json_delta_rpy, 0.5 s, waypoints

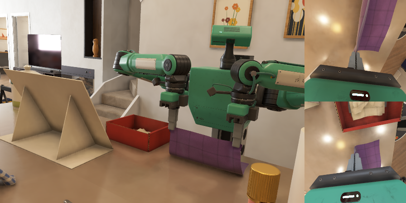R 593 13 1032, 0 0 -100, -100 1 0, 2. L 594 237 1031, 0 0 -100, -100 1 0, 2. Base. Camera 1329 427 1286, -81 -55 -20, -57 82 6

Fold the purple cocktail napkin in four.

{"right": {"position": {"x": 7.4, "y": 0.4, "z": -7.5}, "rotation": {"roll": 0.0, "pitch": -0.1, "yaw": 0.0}, "grip": 0.00}, "left": {"position": {"x": 8.1, "y": -0.5, "z": -7.1}, "rotation": {"roll": 0.0, "pitch": -0.1, "yaw": 0.0}, "grip": 0.00}}
